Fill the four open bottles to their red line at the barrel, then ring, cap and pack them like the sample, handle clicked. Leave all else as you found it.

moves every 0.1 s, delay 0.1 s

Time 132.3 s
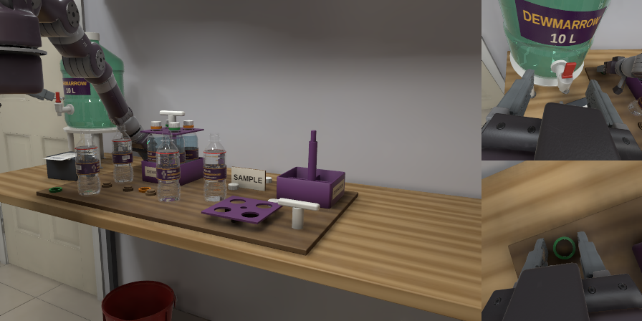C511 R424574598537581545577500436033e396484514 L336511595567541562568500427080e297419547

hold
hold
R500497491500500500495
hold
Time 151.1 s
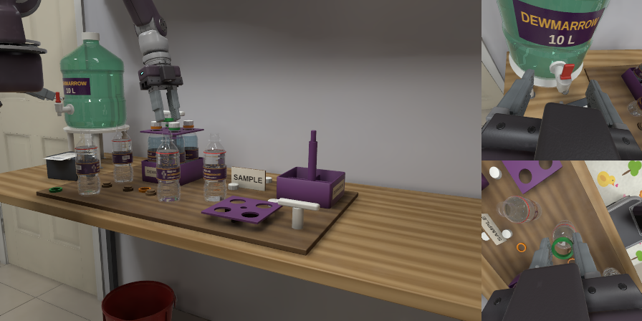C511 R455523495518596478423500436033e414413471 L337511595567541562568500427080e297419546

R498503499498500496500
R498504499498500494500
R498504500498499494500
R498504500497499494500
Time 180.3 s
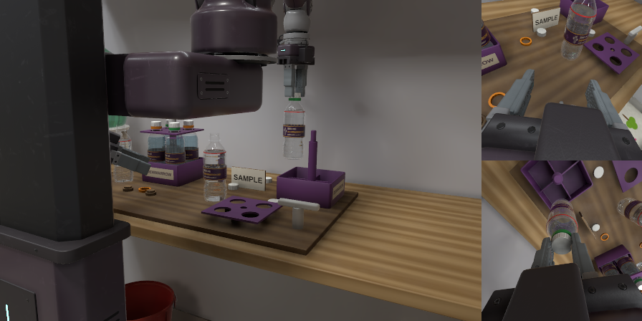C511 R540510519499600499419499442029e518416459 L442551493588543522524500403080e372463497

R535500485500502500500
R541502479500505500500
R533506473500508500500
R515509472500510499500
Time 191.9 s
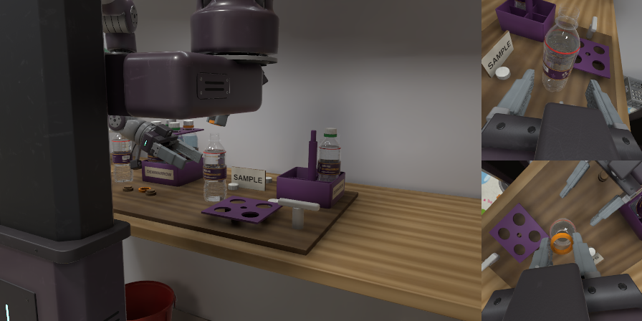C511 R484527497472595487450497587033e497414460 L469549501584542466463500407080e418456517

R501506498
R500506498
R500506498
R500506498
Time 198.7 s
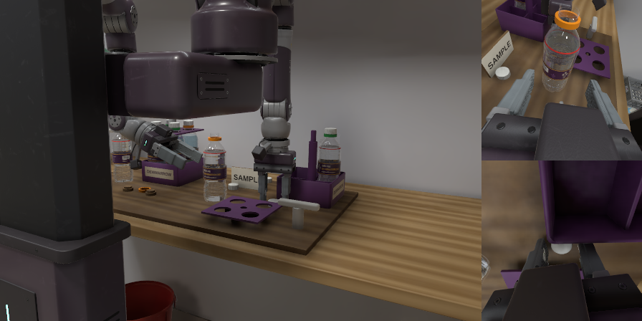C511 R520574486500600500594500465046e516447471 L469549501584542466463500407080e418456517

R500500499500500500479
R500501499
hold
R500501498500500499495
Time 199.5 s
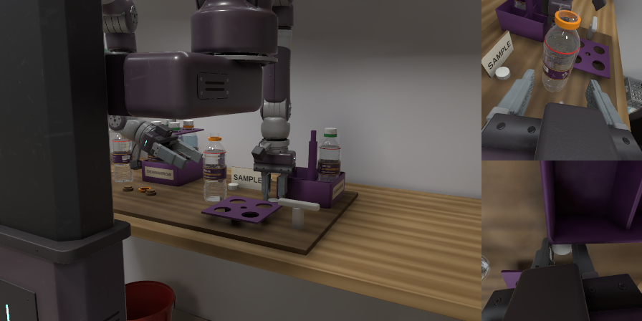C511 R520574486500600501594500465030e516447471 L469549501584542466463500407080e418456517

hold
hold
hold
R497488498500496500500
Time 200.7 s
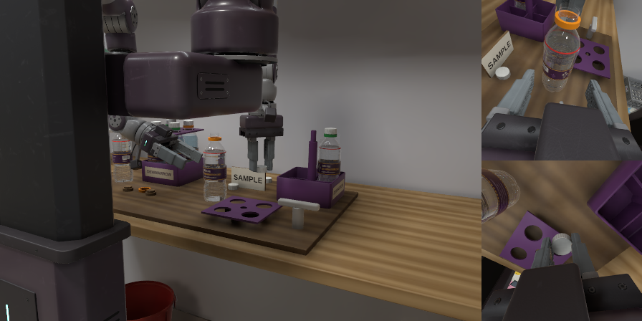C511 R509548484500600501586500551030e504419461 L469549501584542466463500407080e418456517

R478457494499448500500
R478457495499449500500
R478458495499449500500
R479463497499448500500
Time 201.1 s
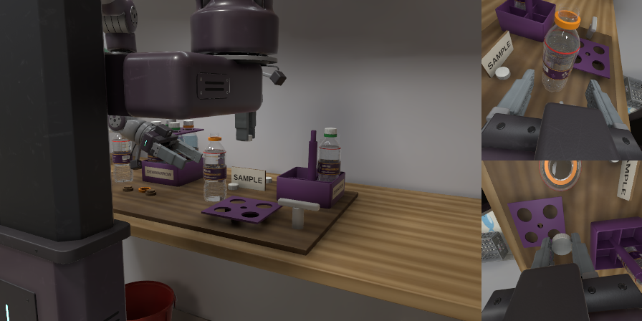C511 R500528482500600500526500597030e496404448 L469549501584542466463500407080e418456517

R479471501499449500500
R481482506499452500500
R482491510500454501500
R484500512500458501500
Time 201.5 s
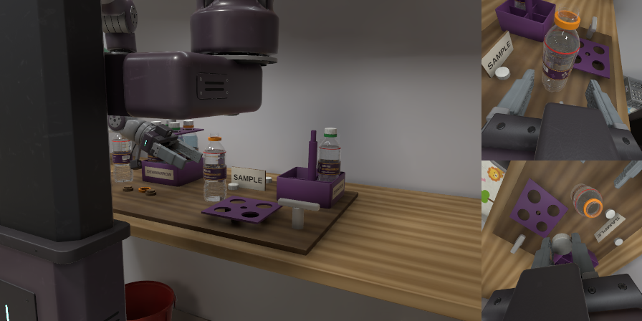C511 R491517484501600500453501588030e492400443 L469549501584542466463500407080e418456517

R486505514500460500500
R486511516500461500500
R487515518501464501500
R490516516501470501500
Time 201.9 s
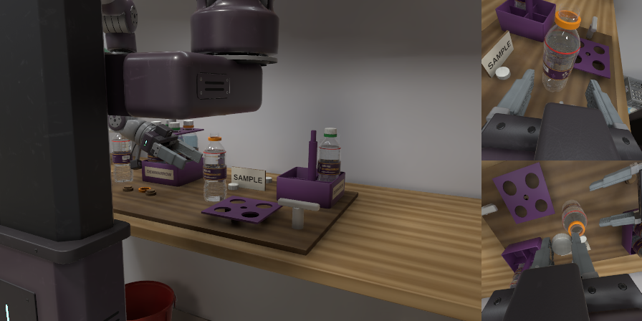C511 R485520492501600499411501545030e488405450 L469549501584542466463500407080e418456517

R493514512501478500500
R496508505501488500500
Re502507516
hold
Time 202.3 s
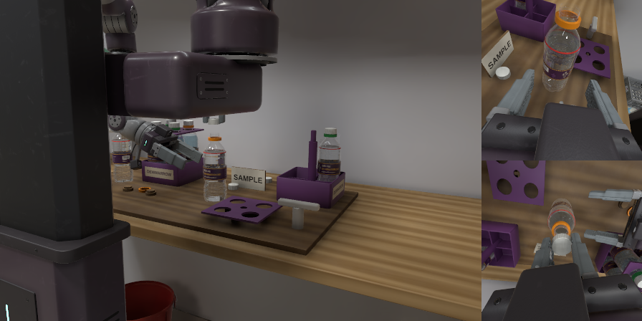C511 R483525496500600500402500518030e487408454 L469549501584542466463500407080e418456517

R500501498500500500500
hold
R500502498500500500507 L502501498
R501508498 L515505495501501500500
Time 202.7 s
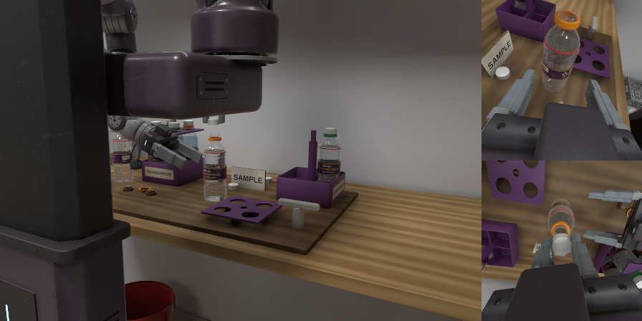C511 R483525496500600500402500518030e487408455 L469549501584542466463500407080e418456517

R501513498 L528509492501501501497
R501512498 L531510491
R501509498 L529510491500499500497
R500506498 L525510490
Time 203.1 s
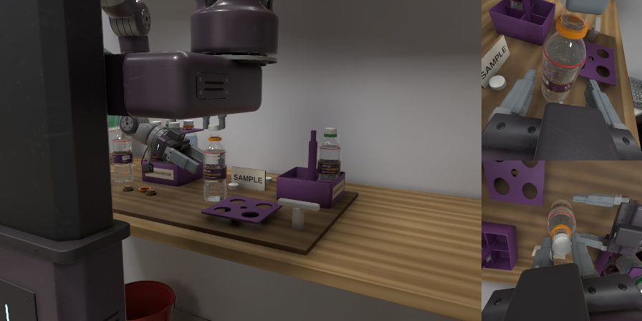C511 R483529496500600499402500518030e487411457 L481553498584543466462500408074e431460515

R499506498501500500500 L521509490501500500497
R499507497 L513506493
R500508497 L506503496500499500497
L501501498500499500500
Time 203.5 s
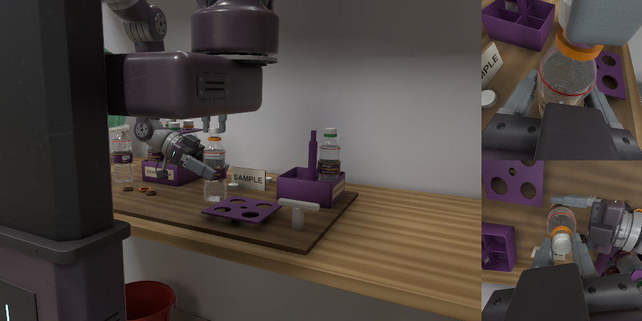C511 R483531496500600500402500518030e486413458 L488556495584542466462501407068e438463513

L500500499500500500497
hold
L500501498500500500497
hold
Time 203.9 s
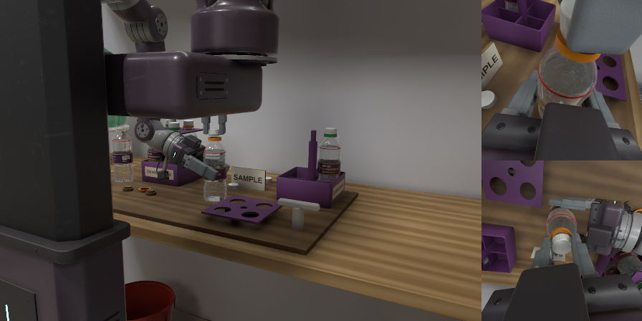C511 R483532496500600500402500518030e486413458 L488556495584542466462500407062e438462513

L500500498500500500497
hold
L500500498500500500497
L500500498500500500497
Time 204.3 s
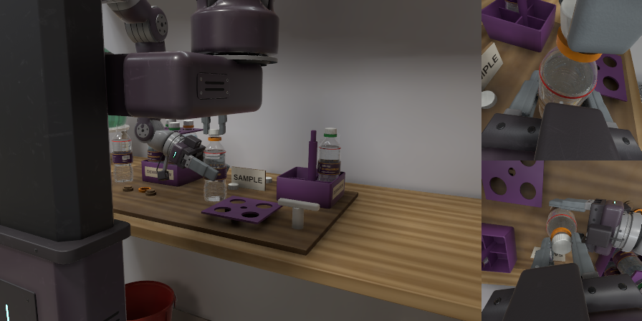C511 R483532496500600500402500518030e486413458 L488556495584542466462500407061e438462513

L500500498500500500497
hold
L500500498500500500497
hold
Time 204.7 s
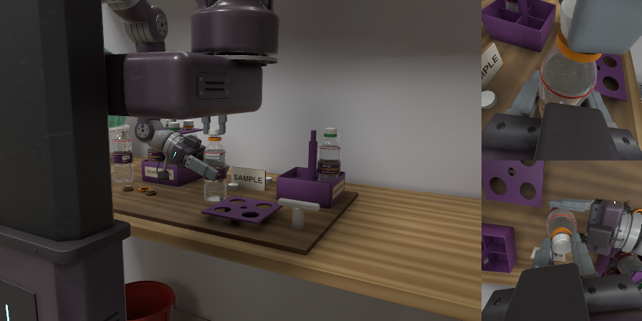C511 R483532496500600500402500518030e486413458 L488556495584542466463500407060e438462513

hold
R500503498500523500492 L500500498500500500497
R500502498500545500500
R500502498500553500504
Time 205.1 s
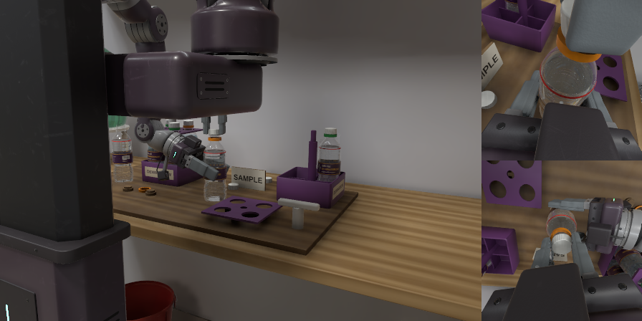C511 R483532496500600501409500541030e487413458 L489556495584542466463500407060e438462513

R500502497500554500500
R500502497499554500500
R500503497499553500500
R500503497500554500500
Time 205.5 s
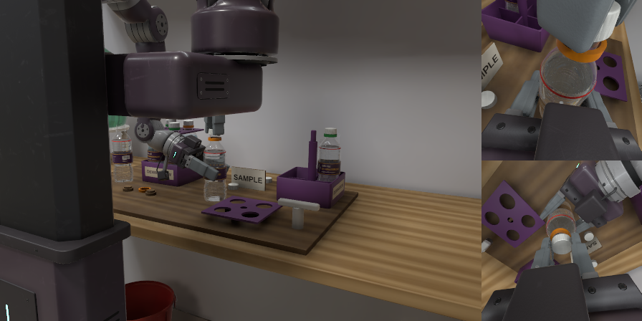C511 R483532496500600500466500594029e487413458 L488556495584542466463500407059e438462513

R500503497500554500500
R500503497500554500500
R499503497500555501500
R499503497500555501500
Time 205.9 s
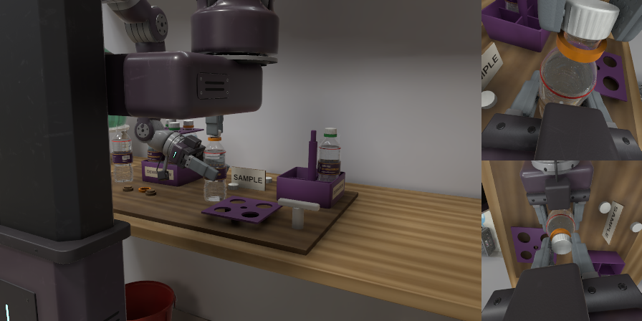C511 R483532496500600501545499589029e486413458 L488556495584542466462500407059e438462513

R499503497499554501500
R499503498499553501500
R499503498500554500500
R499504498500555500500
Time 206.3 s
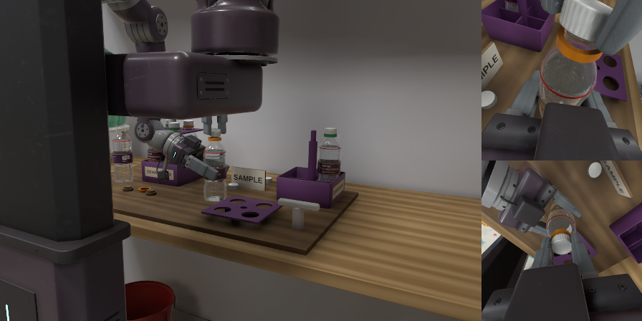C511 R483532496500600500596500529029e486413458 L488556495584542466462500407059e438462513

R499504498501555501500
R499504498501554501500
R499504498500554501500
R499504498500554500500
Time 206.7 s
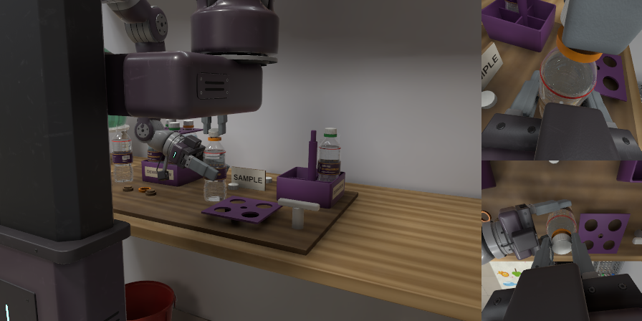C511 R483532496500600500586500449029e487413458 L488556495584542466462500407060e438462513

R499504498501554500500
R499504499501554500500
R500504499501554500500
R500504499501554500500
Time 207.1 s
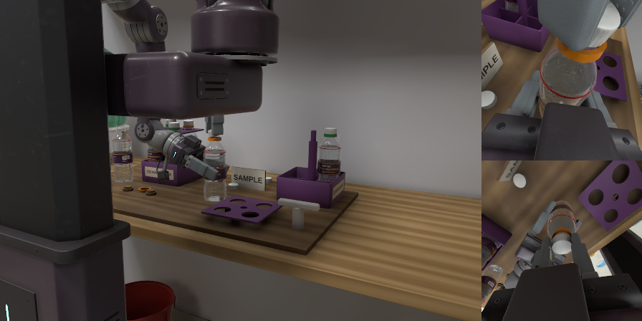C511 R483532496500600499522499403029e487413458 L488556495584542466462500407060e438463513

R500504499501554500500
R500504498500555500500
R500504498500554500500
R500505499501554499500
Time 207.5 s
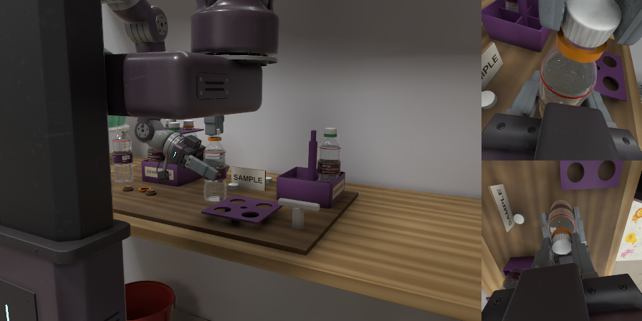C511 R483532496499600499444499417029e487413458 L488556495584542466462500407060e438462513

R500505499501551499500
R500505498500531500500
R501505498500511500500
hold
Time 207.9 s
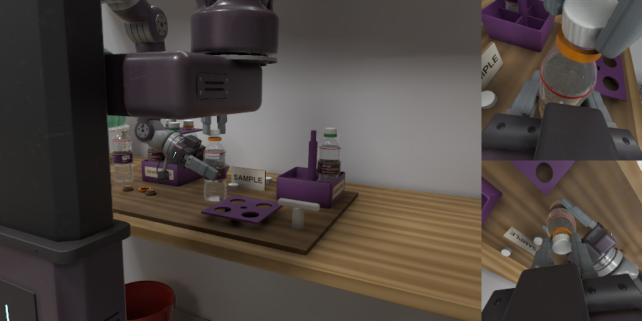C511 R483532496499600500408499461029e487413458 L488556495584542466462500407060e438463513

hold
R500501498500500500500
hold
hold
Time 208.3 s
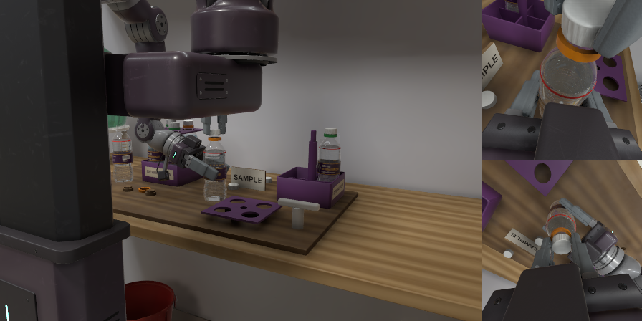C511 R483532496499600500408499462029e487413458 L489556495584542466462500407060e438462513

hold
R500500498
hold
hold
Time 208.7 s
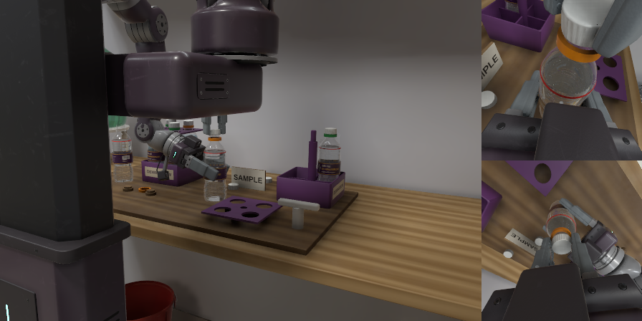C511 R483532496499600500408499461029e487413458 L489556495584542466463500407059e438462513

hold
R500501498500500500510
R500501498500500500508
hold
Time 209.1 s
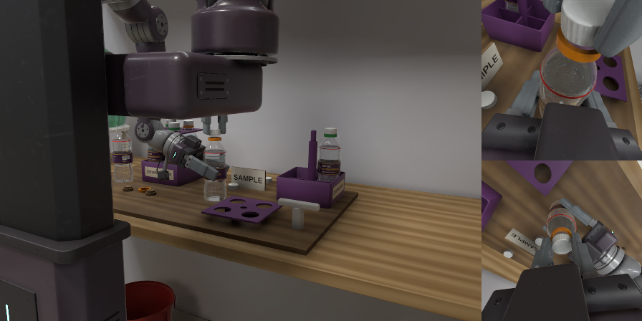C511 R483532496499600500408499461039e487413458 L489556495584542466463500407059e438462513

R500502498500489499500
R500504498500471499500
R499504498500461499500
R499502498500458500500
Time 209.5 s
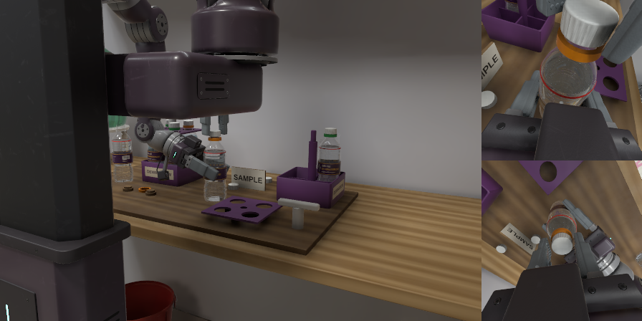C511 R483533496500600500422500437037e486414458 L489556495584542466463500407059e438462513

R500500498500457500500
R500500498501457500500
R500501498501457500500
R500501498500458500500
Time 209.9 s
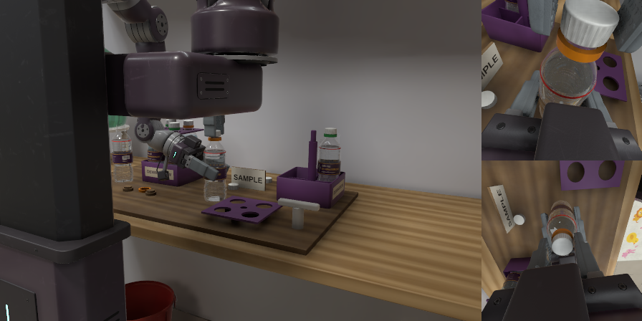C511 R483533496500600500477500403037e486414458 L489556495584542466463500407059e438462513

R500501498500469500500
R500501498500486500486
hold
hold
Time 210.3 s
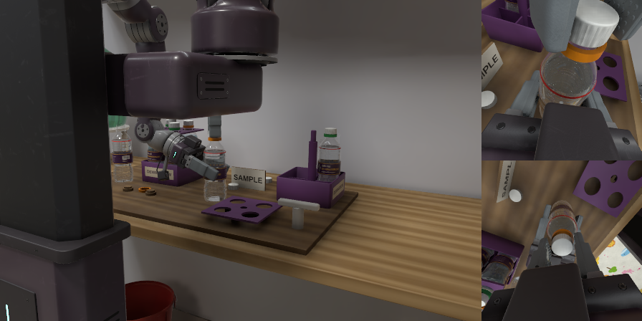C511 R483533496500600500514500401029e487414458 L489556495584542466463500407059e438462513

hold
hold
R500500498500511500492
R500500498500527500500
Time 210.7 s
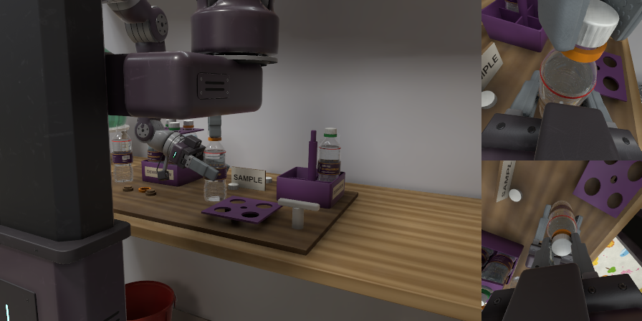C511 R483533496500600500511500401029e487414458 L489556495584542466462500407059e438462513

R499500498500536500500
R499500498500538500500
R500500498500534500500
R500500498500526500500
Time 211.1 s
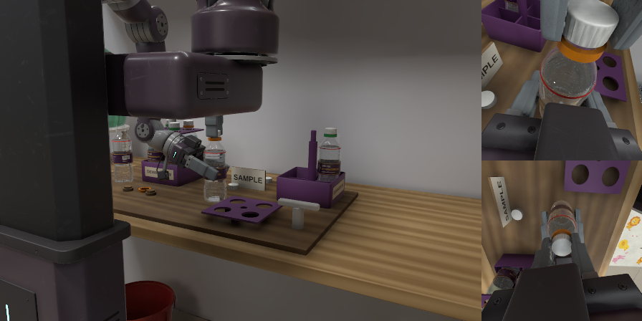C511 R483533496500600500460500409029e487414458 L488556495584542466462500407059e438462513

R500500499500519500500
R499500498500515500500
R499500498500510500500
hold
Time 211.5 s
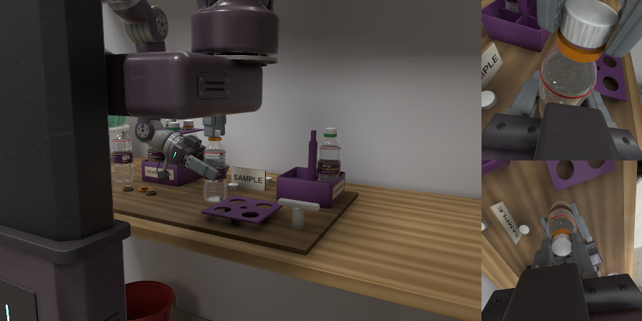C511 R483533496500600500436500423029e486414458 L488556495584542466462500407059e438462513

hold
hold
R500500498500502500500 L500501498
R500500498500511500500
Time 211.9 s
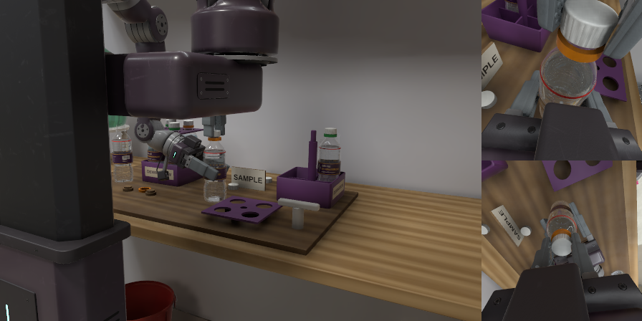C511 R483533496500600500434500425029e486414458 L488556495584542466462500407059e438462513

R500500498500520500500
R500500498500523500500
R500500499500520500500
R500500499500517500500
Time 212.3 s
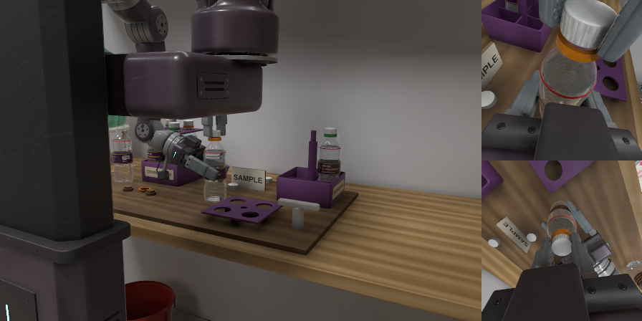C511 R483533496500600500416500446029e487414458 L488556495584542466462500407059e438462513

R500500498500513500500
R500500498500508500500
hold
hold
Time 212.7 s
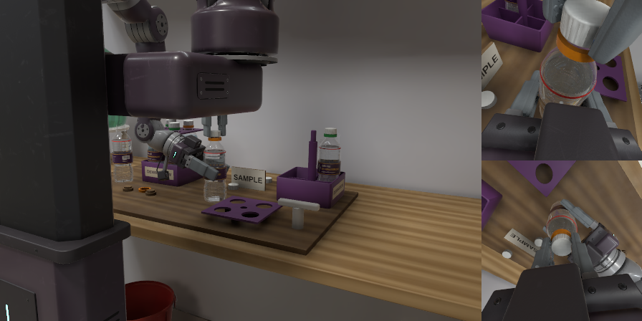C511 R483533496500600500408500461029e487414458 L489556495584542466462500407059e438462513

R499500498500500500510
R499500498500500500509
hold
hold
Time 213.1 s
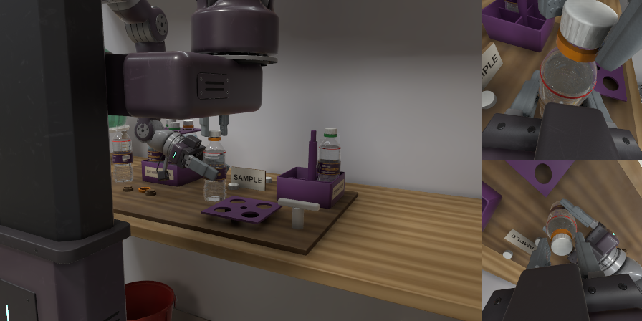C511 R483533496500600500408500461039e487414458 L488556495584542466462500407059e438462513

R500501499500497500500
R500501499500482500500
R500501498501467500500
R500500498501461500500
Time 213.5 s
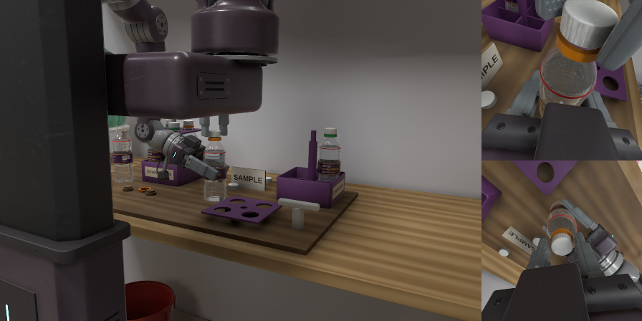C511 R483533496500600500417499444038e487414458 L488556495584542466462500407059e438462513

R500500498500460499500
R500500498500460499500
R499501498500463500500
R499501498500477500500
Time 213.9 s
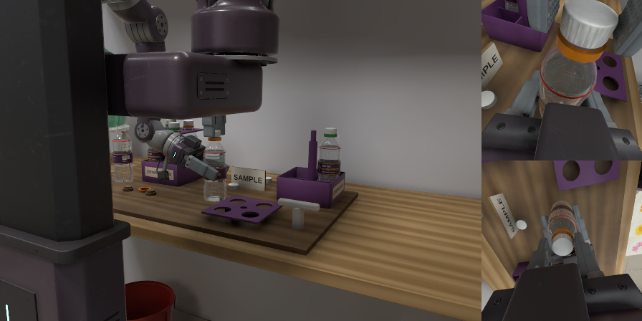C511 R483533496500600500464500407038e486414458 L488556495584542466462500407059e438462513

R500501498500492500486
hold
R500500499
R500500499500501500491
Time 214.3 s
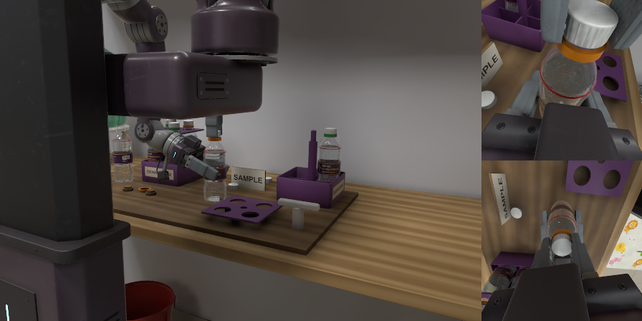C511 R483533496500600500477500403030e486414458 L488556495584542466462500407059e438462513

R500500499500502500500
R500500498500511500500
R500500498500521500500
R500500498500523500500
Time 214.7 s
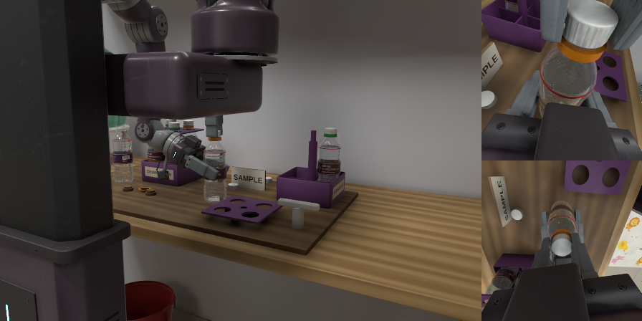C511 R483533496500600500465500406029e487414458 L488556495584542466462500407059e438462513

R500500499501520500500
R500500499501517500500
R500500499500513500500
R500500499500507500500
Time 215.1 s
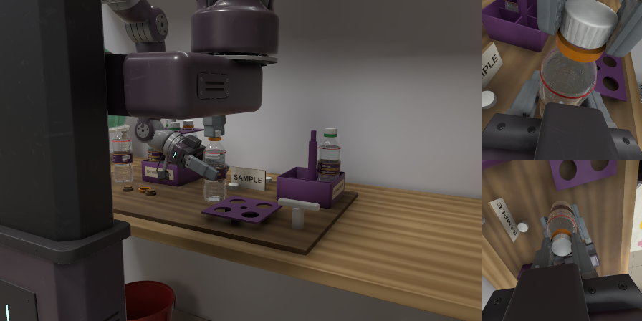C511 R483533496500600500440500420029e487414458 L489556495584542466462500407059e438462513

hold
hold
hold
R499500498501502500500
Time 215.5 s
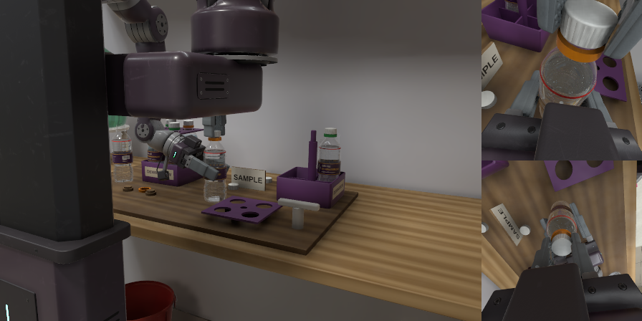C511 R483533496500600500437499422029e487414458 L489556495584542466462500407060e438462513

R499500498501512500500
R500500498500521500500
R500500499500523500500
R500500499500520500500
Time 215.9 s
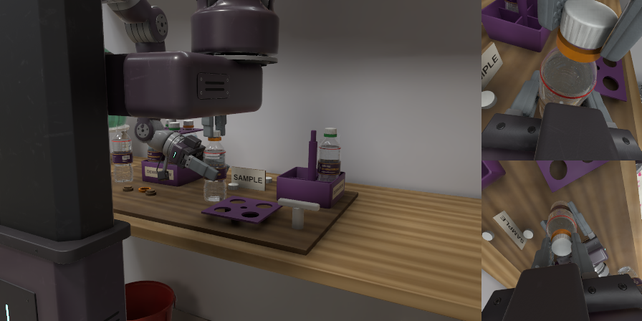C511 R483533496500600500422500438029e487414458 L488556495584542466462500407059e438462513

R500500498500517500500
R500500498501513500500
R500500498501507500500
hold
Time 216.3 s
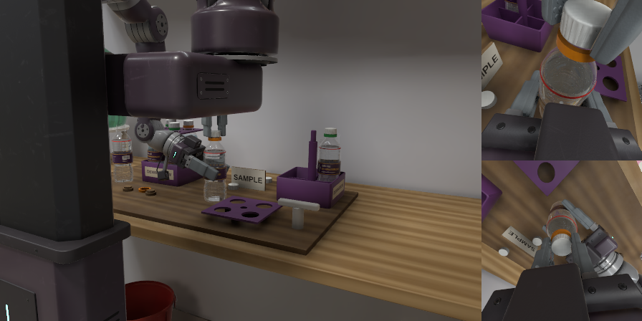C511 R483533496500600500410500457029e487414458 L488556495584542466462500407059e438462513

hold
R499500499500500500510
R499500499500500500509
hold
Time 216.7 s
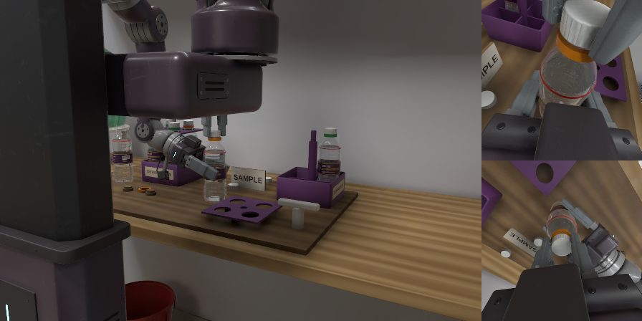C511 R483533496500600500409500458039e486414458 L488556495584542466462500407059e438462513

hold
R500501498500498500500
R500501498500484500500
R500500498500469500500
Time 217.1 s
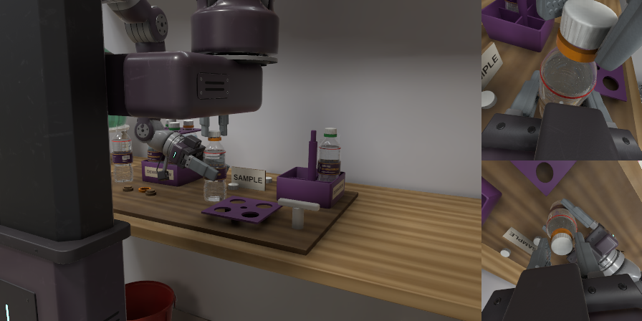C511 R483533496500600500411500454038e487414458 L488556495584542466462500407059e438462513

R500500498500462500500
R500501498500460500500
R500501498500461500500
R500501498501464500500
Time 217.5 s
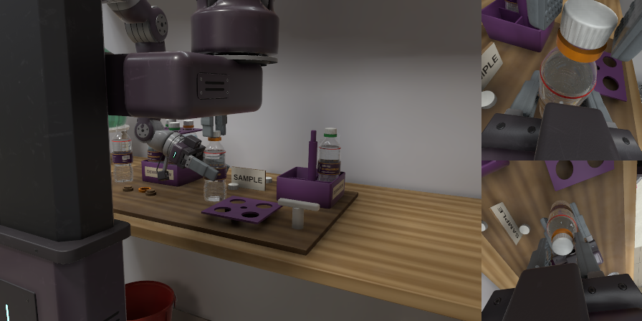C511 R483533496500600500451499413038e487414458 L488556495584542466462500407059e438462513

R500500498501478500500
R500500498500492500486
hold
hold
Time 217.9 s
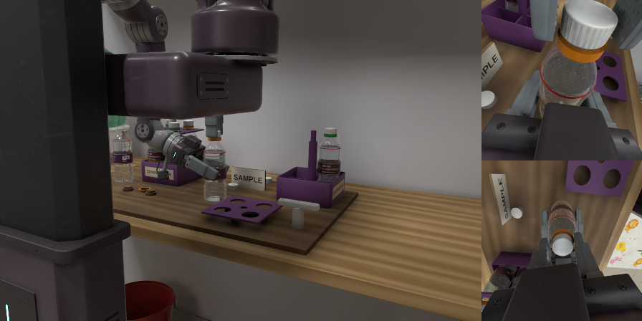C511 R483533496500600500477500403030e487414458 L488556495584542466463500407060e438462513

R500501498500501500491
R500501498500502500500
R500501498500511499500
R499501499500521499500
